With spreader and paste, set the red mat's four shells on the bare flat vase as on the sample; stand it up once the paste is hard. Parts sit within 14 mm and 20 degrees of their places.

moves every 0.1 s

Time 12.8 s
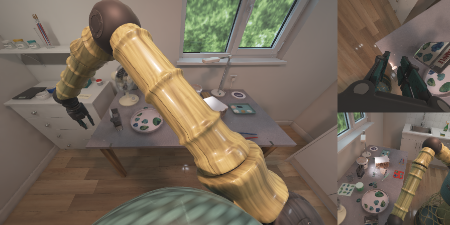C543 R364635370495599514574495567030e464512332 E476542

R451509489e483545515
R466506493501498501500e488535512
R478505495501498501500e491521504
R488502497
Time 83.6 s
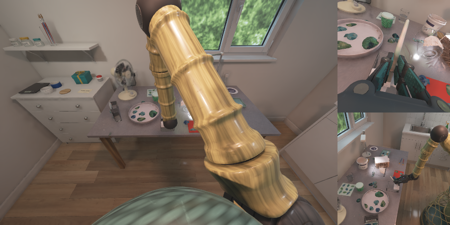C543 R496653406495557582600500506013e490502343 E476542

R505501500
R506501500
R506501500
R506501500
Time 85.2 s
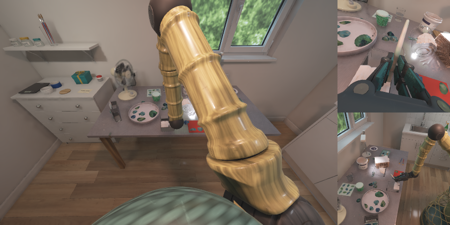C543 R505654407495557582600500506013e497502347 E476542

hold
R498501500
R496501500
R494500499
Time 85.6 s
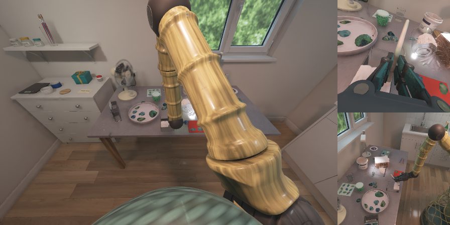C543 R504654407495557582600500506013e496502347 E476542

R493500499
R493500500
R493501500
R493501500
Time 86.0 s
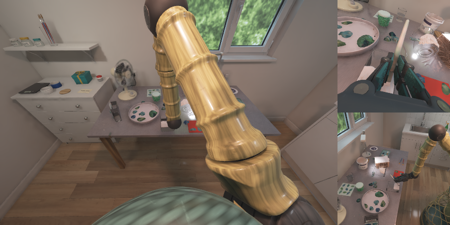C543 R501654407495557582600500506013e494502346 E476542

R493500499
R494500500500500500500
R494501500
R494500500
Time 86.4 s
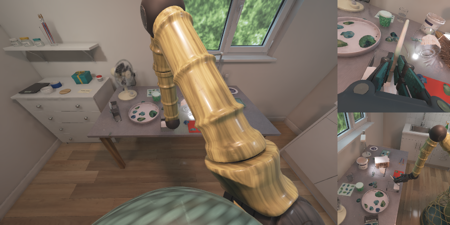C543 R499654407495558582600499507013e492502345 E476542

R493500499
R493501500
R493501499
R493500499
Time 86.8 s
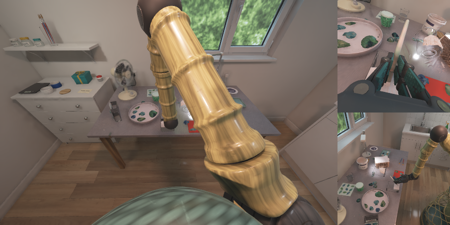C543 R496654406495558582600499507013e490502344 E476542

R493500500
R495500500
hold
hold
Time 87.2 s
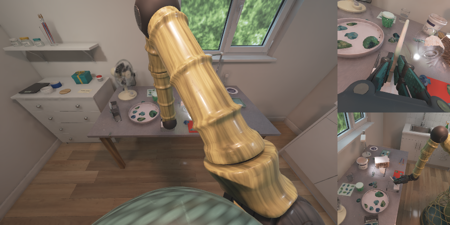C543 R495654406495557582600500507013e489502343 E476542

hold
R503496504
R506493510
R511494518
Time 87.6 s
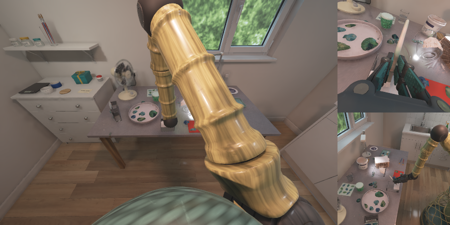C543 R496652409495557582600500507013e491501343 E476542

R516498524
R517500526
R515501523
R509503514
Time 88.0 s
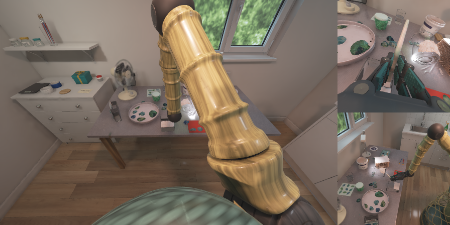C543 R502652418495558582600500507013e499501348 E476542

R504505506
R500504501
hold
hold
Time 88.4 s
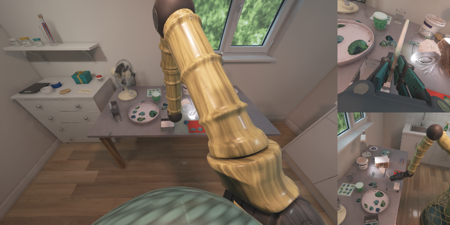C543 R504654420495557582600500507013e500503350 E476542

R500500500
hold
hold
R500501500
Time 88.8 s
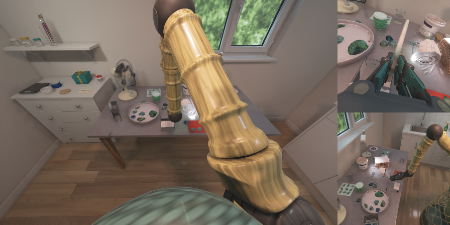C543 R504654420495558582600500507013e500503350 E476542

hold
hold
R497501500
R494501500
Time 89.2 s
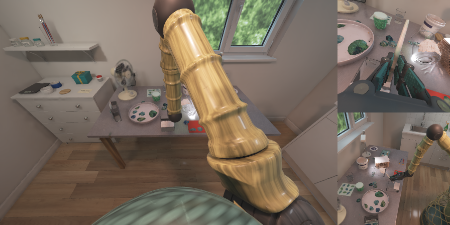C543 R503654420495558582600499507013e499503350 E476542

R492501499
R491501499
R492501499
R492501499
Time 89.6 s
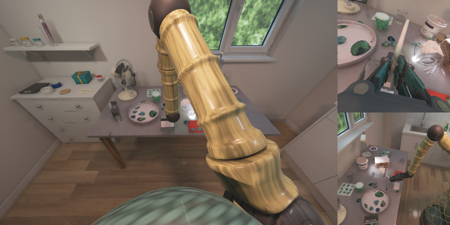C543 R500654420495558582600499507013e497503349 E476542

R492501499
R492501499
R492501499
R492501499
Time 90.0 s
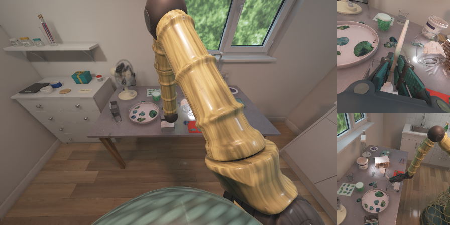C543 R497654420495558582600499507013e494504347 E476542

R492501499
R492501499
R492501499
R492501499
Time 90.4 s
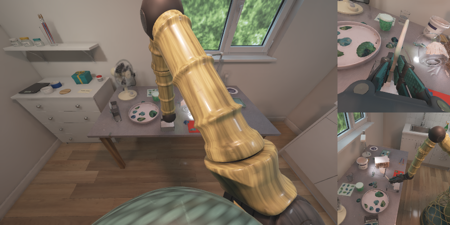C543 R494654419495558582600499507013e492504346 E476542

R492501499
R492501500
R492501500
R492501499
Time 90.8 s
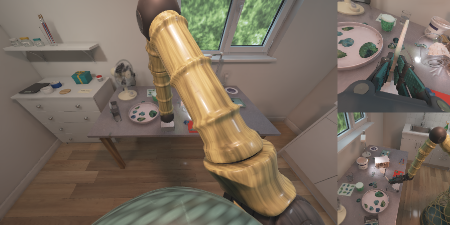C543 R491654419495558582600499507013e489504345 E476542

R492501499
R492501499
R492501499
R492501499
